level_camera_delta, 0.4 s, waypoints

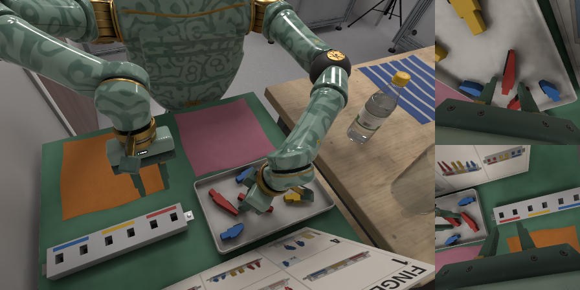R -114 454 236, 10 96 -26, -93 0 -36, 38. L 98 575 266, -24 96 12, -49 -1 -87, 44. Base. Camera 595, 3 80 61, 100 -4 0

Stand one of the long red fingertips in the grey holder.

R500500500 L500500500500500500456 B500500500
